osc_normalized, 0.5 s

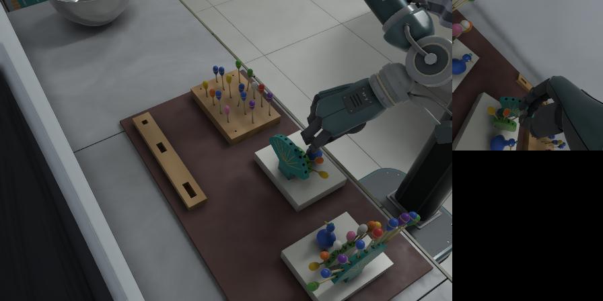R 523 -7 1017, 10 -33 -94, 98 -14 16, 2, tips 15 38 124, 24 57 126, 6 53 125, -10 43 56, -22 41 51. Base. Camera 905 301 1585, -32 -52 -79, -85 53 0

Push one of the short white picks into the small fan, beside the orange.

[0.000, -0.014, -0.033, 0.000, 0.000, 0.000, 1.00, 0.000, 0.000, 0.000, 0.000, 0.000, 0.000, 0.000, 0.000, 0.000, 0.000, 0.000, 0.000, 0.000, 0.000, 0.000, 0.000, 0.000, 0.000]
